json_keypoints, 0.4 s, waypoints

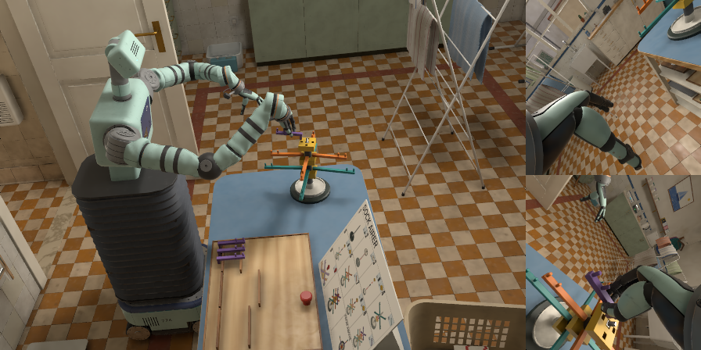R 649 -131 268, 24 -4 -97, 25 97 3, 8, tips 12 28 104, 20 48 105, 5 49 105. L 506 242 150, 0 0 -100, -100 0 0, 81, tips 13 10 103, 18 -89 104, 3 -90 105. Base. Camera 599 -1636 1256, -4 79 -61, 99 -3 -10
{"right": {"points": [620.3, -127.0, 384.6, 645.5, -144.7, 267.8, 652.5, -118.0, 268.5], "thumb": [12.5, 28.5, 103.7], "index": [19.7, 48.3, 105.2], "middle": [5.5, 49.1, 105.4]}, "left": {"points": [505.9, 242.3, 269.7, 455.2, 242.1, 149.8, 555.8, 242.2, 149.5], "thumb": [12.7, 10.3, 103.3], "index": [17.8, -89.0, 104.3], "middle": [3.5, -89.5, 105.2]}, "base": [0.0, 0.0, 0.000]}

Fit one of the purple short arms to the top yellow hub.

{"right": {"points": [619.8, -128.6, 383.3, 646.6, -142.5, 266.7, 651.6, -123.1, 267.3], "thumb": [13.9, 37.5, 100.4], "index": [18.7, 43.4, 103.7], "middle": [5.2, 44.6, 103.6]}, "left": {"points": [505.8, 242.1, 269.8, 455.1, 241.8, 149.9, 555.7, 241.9, 149.6]}}
